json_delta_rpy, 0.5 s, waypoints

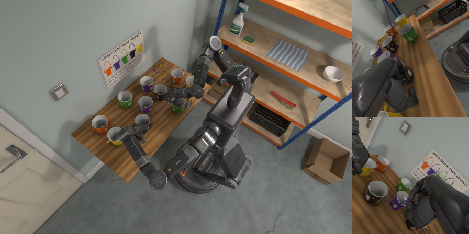R 350 117 1103, 29 10 -95, 89 33 31, 0, tips 18 36 106, 19 54 108, 6 45 62, -10 43 56, -22 42 51. L 369 360 963, -5 -1 -100, -17 99 0, 12, tips 17 -28 106, 17 -66 108, 7 -43 74, -10 -40 66, -21 -39 60. Base. Camera -79 730 2143, 26 -45 -85, -80 -60 7

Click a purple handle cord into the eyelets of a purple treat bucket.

{"right": {"position": {"x": 2.9, "y": 3.5, "z": 3.2}, "rotation": {"roll": -0.1, "pitch": 0.0, "yaw": 1.2}, "thumb": {"thumb_x": 1.6, "thumb_y": 12.1, "thumb_z": -5.1}, "index": {"index_x": 3.0, "index_y": -14.8, "index_z": -12.0}, "middle": {"middle_x": 0.0, "middle_y": 0.0, "middle_z": -0.1}, "ring": {"ring_x": -0.1, "ring_y": 0.2, "ring_z": -0.2}, "little": {"little_x": 0.3, "little_y": 0.0, "little_z": 0.0}}, "left": {"position": {"x": -0.1, "y": -0.1, "z": 0.1}, "rotation": {"roll": 0.0, "pitch": 0.1, "yaw": 0.0}, "index": {"index_x": 0.1, "index_y": -0.6, "index_z": -0.1}, "middle": {"middle_x": 0.0, "middle_y": -0.4, "middle_z": -0.2}, "ring": {"ring_x": 0.0, "ring_y": -0.1, "ring_z": -0.2}, "little": {"little_x": 0.2, "little_y": 0.0, "little_z": 0.0}}, "base": {"forward": 0.1, "left": -0.1, "turn_left": 0.0}}
